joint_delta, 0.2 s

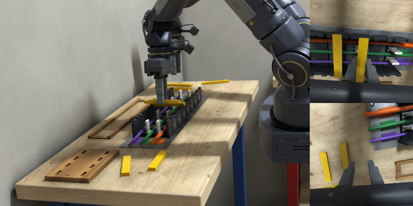R joints 0 33 -15 85 -13 59 2, 515 -323 88, 0 0 -100, 13 99 0, 29. L joints -19 40 9 97 -33 61 46, 453 65 81, 0 10 -99, 1 99 10, 17. Torso joints 505. Base. Camera 42 1360 421, 31 -92 -25, -95 -30 -8

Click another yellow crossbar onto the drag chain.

R558527499450513505446500 L499501500500500499503483 B500500500
